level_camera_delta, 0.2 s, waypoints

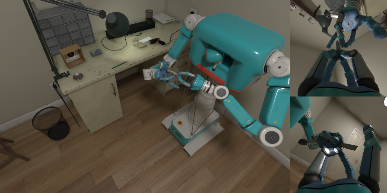R 155 564 614, 61 -49 -62, -68 8 -73, 0, tips 0 -3 121, 77 0 121, 0 5 122, -77 0 121. L 179 544 593, -89 -10 44, -5 99 14, 3, tips 0 8 122, 5 0 122, 0 -8 123, -4 0 123. Camera 1540, 0 77 64, 100 -1 0

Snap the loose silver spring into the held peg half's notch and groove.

R497499502504500504501t500503499i498500501m500492496r502500501 L500501499500500500497t499469472i463497461m499543445r540498448
